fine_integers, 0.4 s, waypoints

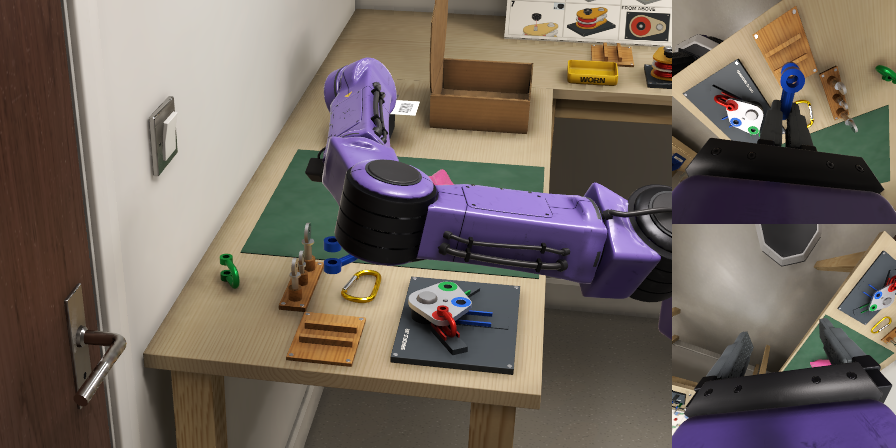R 345 -99 352, 0 0 -100, 0 100 0, 94. L 489 371 140, 1 0 -100, 97 24 1, 12. Camera -700 1032 839, 79 -42 -45, -47 -88 0
34496,-9881,35186,-24,-31406,1,9400,48913,37111,13959,19305,24690,112,1184

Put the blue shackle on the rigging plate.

34491,-9895,35173,-23,-31418,-5,9400,41987,26264,13957,24653,19444,-15,46
